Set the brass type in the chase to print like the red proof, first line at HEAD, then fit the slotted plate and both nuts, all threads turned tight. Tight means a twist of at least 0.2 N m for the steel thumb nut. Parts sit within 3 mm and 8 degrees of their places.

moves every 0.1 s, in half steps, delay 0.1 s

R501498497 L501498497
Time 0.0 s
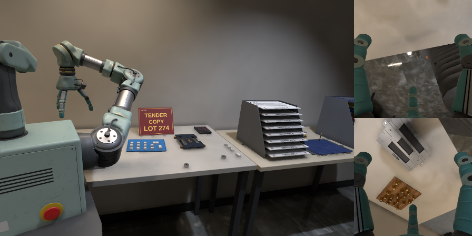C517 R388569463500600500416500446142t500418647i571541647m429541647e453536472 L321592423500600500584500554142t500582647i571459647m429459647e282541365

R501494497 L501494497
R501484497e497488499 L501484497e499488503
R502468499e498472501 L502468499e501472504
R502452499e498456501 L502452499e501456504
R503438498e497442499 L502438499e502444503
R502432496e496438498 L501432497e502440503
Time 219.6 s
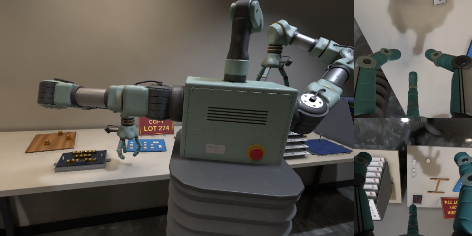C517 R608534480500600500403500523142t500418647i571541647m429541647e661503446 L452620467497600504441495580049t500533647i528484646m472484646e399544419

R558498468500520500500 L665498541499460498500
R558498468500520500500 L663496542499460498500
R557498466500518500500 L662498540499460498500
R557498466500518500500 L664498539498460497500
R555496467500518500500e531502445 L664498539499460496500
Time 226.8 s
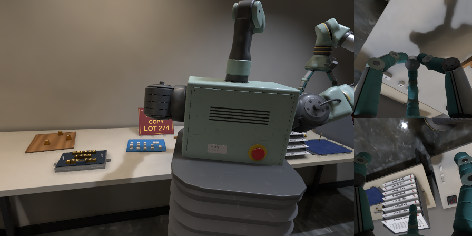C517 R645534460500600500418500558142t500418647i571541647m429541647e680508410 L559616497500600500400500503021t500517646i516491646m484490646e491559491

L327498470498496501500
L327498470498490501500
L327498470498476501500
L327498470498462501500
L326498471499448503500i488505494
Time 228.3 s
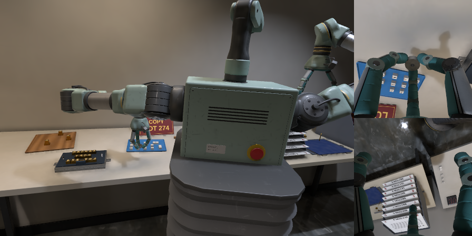C517 R644534460500600500418500558142t500418647i571541647m429541647e680508410 L457616481500600500446500416021t500517646i516490646m483491646e405553438

L412498484500462500500
L437496489500474500500e487488453
L459496494500484500500e493498471
L471498493500488500500e495504479
L474498494500490500500e497502481
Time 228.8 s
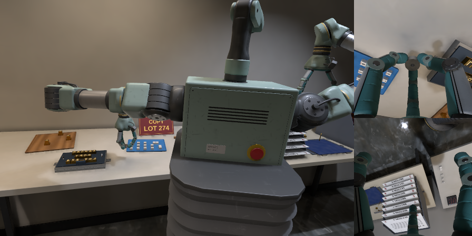C517 R644534460500600500418500558142t500418647i571541647m429541647e680508410 L442616479500600500466500406021t500517646i516490646m483491646e400548424

L476498492500490500500e497500485
L476498492500490500500e499500484
L475496495501490502500e498500487
L475498495501490502500i489506495e498500487
L475498495501490502500e498500487
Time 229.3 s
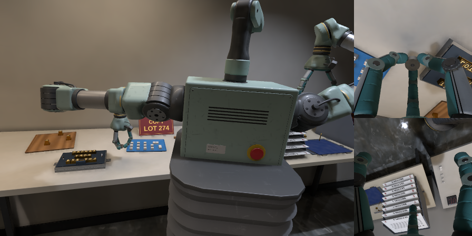C517 R644534460500600500418500558142t500418647i571541647m429541647e680508410 L437616478500600500473500404021t500517646i516490646m483491646e399547419

Re498502504 L475498495500490500500e498500487
Re499502506 L476496492500490500500e497502485
L476496492500490500500e498500487
L474498494500490500500e498508482
L466500492500488500500e499528477
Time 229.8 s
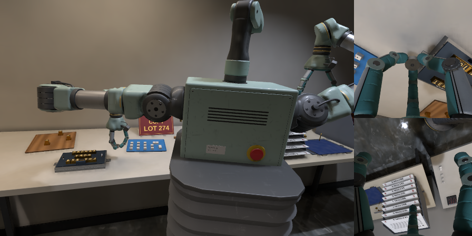C517 R644534460500600500418500557142t500418647i571541647m429541647e680508410 L433616478500600500479500402021t500517646i516491646m484491646e399546417

L456500489500486500500e500550468
L448502487500484500500e501560463
L442500486501482502500e503552464
L443500488501482502500e503540469
L443510488501484502500e503530472
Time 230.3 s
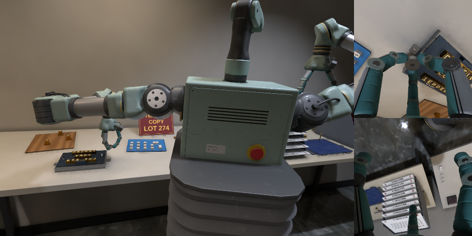C517 R644534460500600500418500558142t500418647i571541647m429541647e680509410 L422617476500600500490500400021t500517646i516491646m484491646e399557410

L445518486500486500500
L459518489
hold
hold
hold
